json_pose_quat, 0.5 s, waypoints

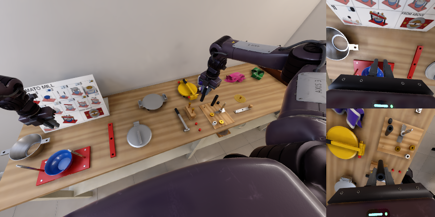R 529 -452 202, 0 0 -100, -94 -34 0, 20. L 596 420 181, -1 0 -100, 1 -100 0, 15. Base. Head -20 53. Camera 127 -26 729, 56 -20 -80, -34 -94 0
{"right": {"position": [0.529, -0.452, 0.202], "rotation": [0.000, 0.820, -0.572, 0.002], "gripper": 0.020}, "left": {"position": [0.596, 0.420, 0.181], "rotation": [0.002, 1.000, 0.003, -0.003], "gripper": 0.015}, "base": [0.000, 0.000, 0.000], "head": [-0.342, 0.929]}

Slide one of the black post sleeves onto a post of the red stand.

{"right": {"position": [0.528, -0.334, 0.232], "rotation": [0.002, 0.873, -0.487, 0.001], "gripper": 0.000}}
